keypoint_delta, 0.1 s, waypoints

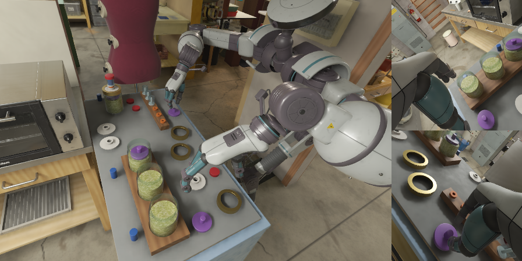R -45 597 909, 0 100 0, -61 0 -79, 17, tips 21 32 153, 22 85 155, 9 54 93. L 93 417 319, 0 100 0, 96 0 27, 119, tips 22 14 152, 30 -130 154, 6 -130 154. Camera 673, 7 64 76, 99 -11 0

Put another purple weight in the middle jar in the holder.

R502511499501501504495501497t500500500i500501500m500500500 L500500501
